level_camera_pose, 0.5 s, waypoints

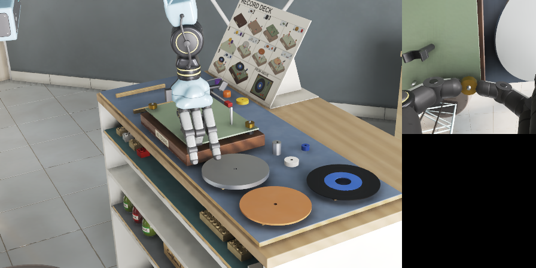R -51 720 1501, 0 100 0, 32 0 -95, 18, tips 0 -22 157, 30 108 170, 0 19 159, -30 109 169. Base. Camera 795, -2 42 91, 100 4 0
R487680625500600500532500405018t500500500i500500500m500500500r500500500 B500500500

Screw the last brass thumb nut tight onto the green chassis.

R487680625500600500545500411022t500498499i500504497m500501499r500505497
